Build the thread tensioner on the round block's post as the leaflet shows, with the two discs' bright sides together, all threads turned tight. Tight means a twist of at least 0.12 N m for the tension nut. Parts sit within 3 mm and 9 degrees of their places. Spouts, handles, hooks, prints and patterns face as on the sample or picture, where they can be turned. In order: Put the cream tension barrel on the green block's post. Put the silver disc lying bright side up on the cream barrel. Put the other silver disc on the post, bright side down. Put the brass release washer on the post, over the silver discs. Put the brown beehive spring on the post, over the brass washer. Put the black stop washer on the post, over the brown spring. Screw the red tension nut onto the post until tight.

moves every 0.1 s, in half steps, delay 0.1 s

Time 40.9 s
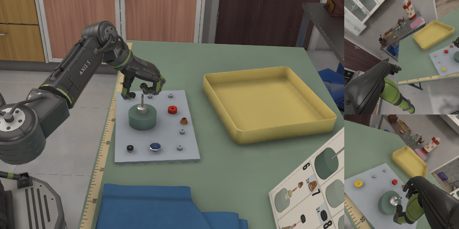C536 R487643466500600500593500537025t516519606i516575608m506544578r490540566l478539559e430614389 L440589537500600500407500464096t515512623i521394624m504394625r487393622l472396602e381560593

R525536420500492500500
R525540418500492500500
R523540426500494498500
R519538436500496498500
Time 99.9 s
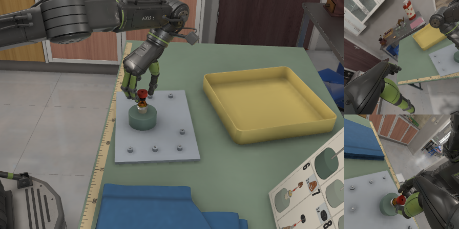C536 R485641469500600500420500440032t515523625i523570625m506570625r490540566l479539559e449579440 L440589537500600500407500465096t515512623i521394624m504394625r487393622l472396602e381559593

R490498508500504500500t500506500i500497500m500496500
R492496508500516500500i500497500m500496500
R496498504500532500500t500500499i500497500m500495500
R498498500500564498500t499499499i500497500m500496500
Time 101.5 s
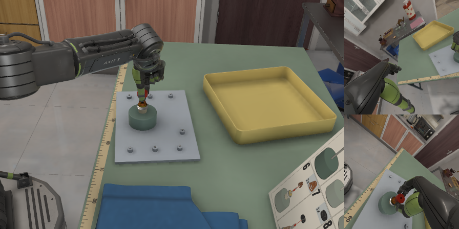C536 R485641470499600499520501598020t516528624i524564625m506563626r490540561l479539555e432582393 L440589537500600500407500464096t515512623i521394624m504394625r487393622l472396602e381560593

R498494500502572498500r500501497l500500498
R496494500502566498500
R494494500500566498500r500501498l500501498e488478496
R494494500500568500500e498494500
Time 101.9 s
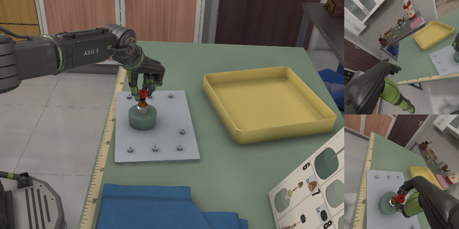C536 R485641470499600500567500574020t515528624i524564625m506563626r490541558l479540553e428577390 L440589537500600500407500464096t515512623i521394624m504394625r487393622l472396602e381560593

R494494502500568500500e508510504
R494494502500572500500r500501498l500501499e518520512
R494496500498586500500e531514529
R494496500498598500500
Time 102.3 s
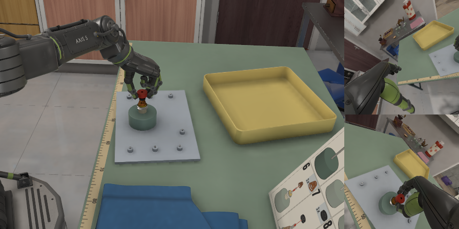C536 R485641469499600500596501527020t515528624i524564625m506563626r490541557l478541552e432580393 L440589536500600500407500465096t515512623i521394624m504394625r487393622l472396602e381560593

R494496502498604500500r499502499l500501499
R494496502498608500500e546468593
R494496500498610500500
R494496500498610500500e538484599
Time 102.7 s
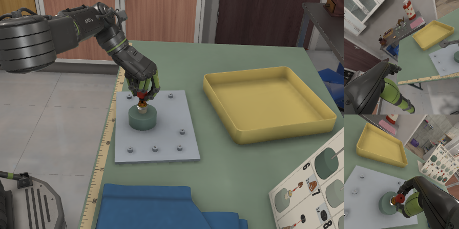C536 R485641469500600501587500450020t516528624i524564625m506563626r490543556l478542551e441575410 L440589537500600500407500465096t515512623i521394624m504394625r487393622l472396602e381560593

R494496500498612502500e530484597
R494496500498612502500
R494496500498610500500e521510578
R494498500500608500500e515508570
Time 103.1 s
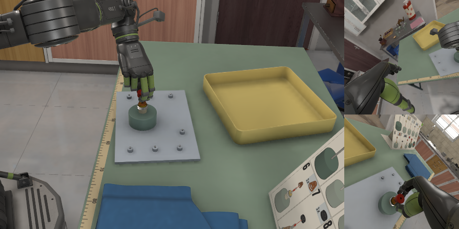C536 R484641470500600500523500403020t516528624i524564625m506562625r489543556l478542551e446574428 L440589537500600500407500465096t515512623i521394624m504394625r487393622l472396602e381559593

R496496500500610500500e509506564
R496496500500606500500e505504556
R496498500500584500500e495478558
R496496500500560500500t498510498i500496500m500494498e483452568
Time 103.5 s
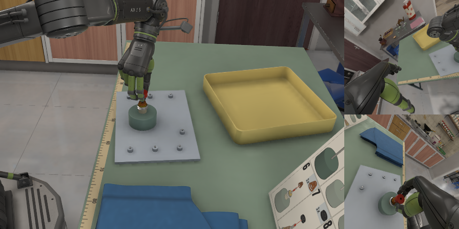C536 R484641470499600500451500413020t516526624i523562625m506561625r489543556l478542551e447573441 L440589537500600500407500465096t515512623i521394624m504394625r487393622l472396602e381560593

R498494500500534498500e483460552
hold
hold
hold
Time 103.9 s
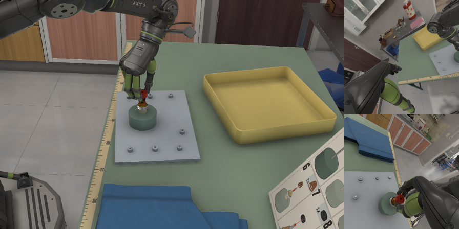C536 R484641470500600500439500421020t514527624i524562626m507562626r489543556l478542551e445568447 L440589537500600500406500465096t515512623i521394624m504394625r487393622l472396602e381559593

Rt500506498i499498499m500496498
R498496500500496500500t500501500i500499500m500499500
R498496500500476500500t500498500i500502500m500502500e502502490
R498496500500452500500t500496500i500504500m500504500
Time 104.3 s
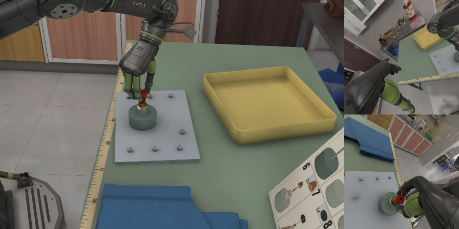C536 R484641470500600500445500417022t514525624i524563626m507563626r489543556l478542551e445568446 L440589537500600500407500465096t515512623i521394624m504394625r487393622l472396602e381560593

R496498498500426500500t500494500i500508500m500509500r500499501l500499501e495486472
R496498500500404500500i500507500m500508500r500499502e493484458
R498498500500394500500t501500500r500498506l501498505e495492440
R498498500500392500500m500501499r500499504l501499504e497506424
